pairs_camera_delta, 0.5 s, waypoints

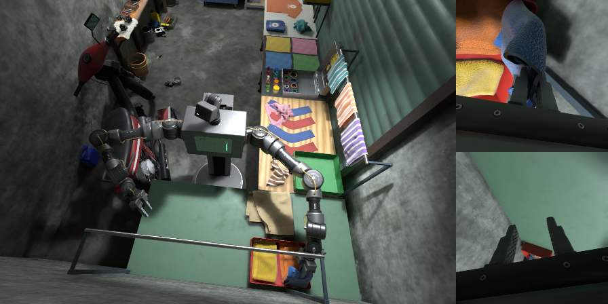R -464 345 1249, 36 81 46, 7 -51 85, 45. L 382 630 1120, -15 91 38, 6 39 -92, 13. Base. Camera 2278, 2 -48 -88

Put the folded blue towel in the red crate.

R: position x=+0 y=+0 z=+0 | L: position x=+7 y=-40 z=+109 rotation rx=+16.2 ry=+4.6 rz=+7.9 grip=-5
